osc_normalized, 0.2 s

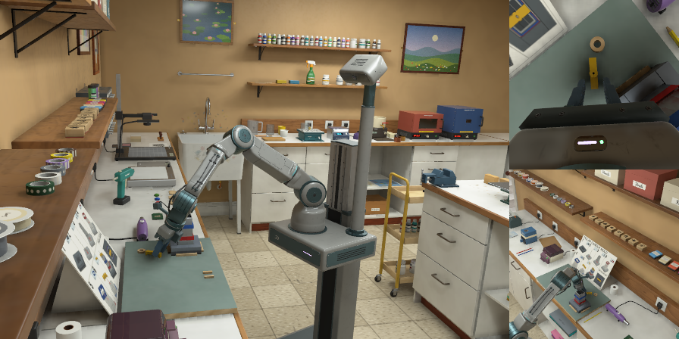R 695 -83 45, 26 -38 -89, -82 -57 1, 34. Camera 1354 1406 737, -57 -79 -23, -82 57 4

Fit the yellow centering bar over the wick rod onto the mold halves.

[-0.002, -0.001, -0.002, 0.000, 0.000, 0.000, 1.00]
